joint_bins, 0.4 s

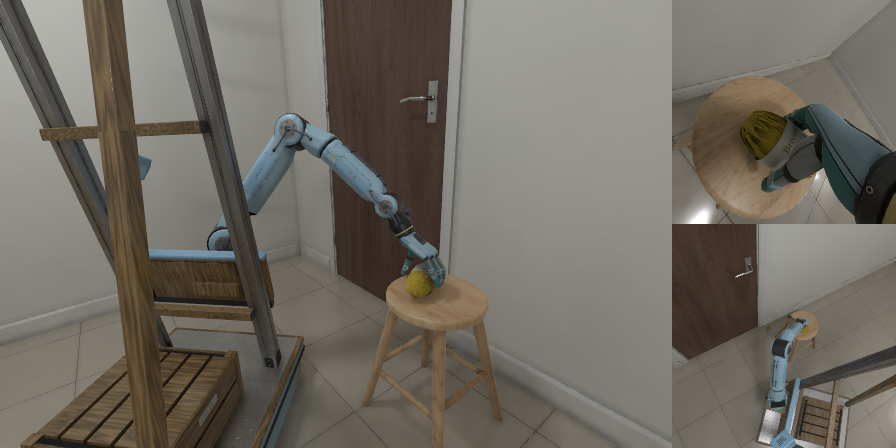R joints 70 32 -29 104 9 15 11, 265 -704 498, -2 6 -100, -36 -93 -5, 96, tips 15 -9 124, 21 102 125, 4 102 126, -13 103 122, -28 101 104. Torso joints 127. Camera -654 -622 960, 94 18 -30, 17 -98 -5

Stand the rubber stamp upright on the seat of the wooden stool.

104 126 113 107 119 151 140 230 128 135 129 128 123 128 128 122 128 129 124 128 128 124 130 128
